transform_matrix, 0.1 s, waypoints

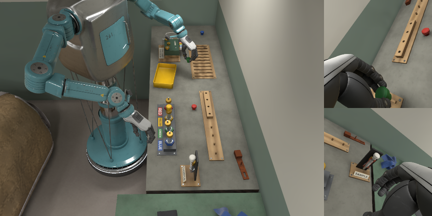R 509 -360 202, 0 0 -100, 100 0 0, 42, tips 15 18 124, 24 75 126, 7 76 125. L 396 309 146, 0 1 -100, -100 5 0, 19, tips 15 -28 124, 24 -62 126, 7 -63 125. Base. Camera 967 -984 1139, -36 61 -71, 87 50 -1
right matrix: 0.004 1.000 -0.003 0.509 1.000 -0.004 0.000 -0.360 0.000 -0.003 -1.000 0.202; gripper: 0.042; thumb: 0.015 0.018 0.124; index: 0.024 0.075 0.126; middle: 0.007 0.076 0.125
left matrix: -0.046 -0.999 -0.003 0.396 -0.999 0.046 0.008 0.309 -0.008 0.004 -1.000 0.146; gripper: 0.019; thumb: 0.015 -0.028 0.124; index: 0.024 -0.062 0.126; middle: 0.007 -0.063 0.125
base: 0.000 0.000 0.000

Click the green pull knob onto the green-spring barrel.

right matrix: 0.012 1.000 -0.004 0.509 1.000 -0.012 0.001 -0.360 0.001 -0.004 -1.000 0.202
left matrix: -0.229 -0.973 0.002 0.427 -0.973 0.229 -0.002 0.239 0.002 -0.002 -1.000 0.162; gripper: 0.004; thumb: 0.020 -0.060 0.111; index: 0.021 -0.044 0.119; middle: 0.006 -0.050 0.119
base: 0.000 -0.001 0.000
